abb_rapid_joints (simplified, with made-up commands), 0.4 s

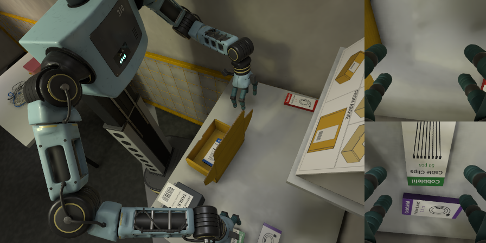R joints 22 54 -46 81 53 -56 -68, 480 -386 65, 24 -1 -97, 3 100 0, 79, tips 18 -48 131, 19 48 131, -19 48 131, -19 -48 131. L joints 17 25 -35 99 34 -86 -73, 450 125 125, 12 -19 -97, 34 93 -14, 80, tips 19 48 131, 19 -48 131, -19 -47 131, -19 47 131. Torso joints 871. Base. Camera 515 -429 854, -34 46 -82, 93 29 -22
T_ROB_R: MoveAbsJ [21.5,54.5,-45.5,81.4,52.5,-55.6,-67.8], v10, fine, tool0;
T_ROB_R: g_MoveTo 79.4;
T_ROB_R: Set_thumb [18.2,-47.6,131.1];
T_ROB_R: Set_index [18.6,48.0,131.3];
T_ROB_R: Set_middle [-18.6,48.2,131.4];
T_ROB_R: Set_ring [-18.6,-47.9,131.2];
T_ROB_L: MoveAbsJ [16.9,24.6,-35.1,99.0,34.5,-86.1,-73.2], v10, fine, tool0;
T_ROB_L: g_MoveTo 79.8;
T_ROB_L: Set_thumb [18.7,48.2,131.3];
T_ROB_L: Set_index [18.6,-47.8,131.0];
T_ROB_L: Set_middle [-18.6,-47.4,130.6];
T_ROB_L: Set_ring [-18.6,47.5,131.3];
Set_torso [871.1];
Set_base [0.0,0.0,0.0];

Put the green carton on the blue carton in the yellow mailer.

T_ROB_R: MoveAbsJ [21.4,50.3,-46.5,75.2,50.4,-52.6,-67.2], v80, fine, tool0;
T_ROB_R: g_MoveTo 80.0;
T_ROB_R: Set_thumb [18.2,-47.8,131.1];
T_ROB_R: Set_index [18.6,48.6,131.2];
T_ROB_R: Set_middle [-18.6,48.5,131.4];
T_ROB_R: Set_ring [-18.6,-48.4,131.2];
T_ROB_L: g_MoveTo 80.1;
T_ROB_L: Set_thumb [18.7,48.5,131.2];
T_ROB_L: Set_index [18.6,-48.4,130.9];
T_ROB_L: Set_middle [-18.6,-47.8,130.6];
T_ROB_L: Set_ring [-18.6,47.8,131.3];
Set_base [-0.1,0.0,0.0];
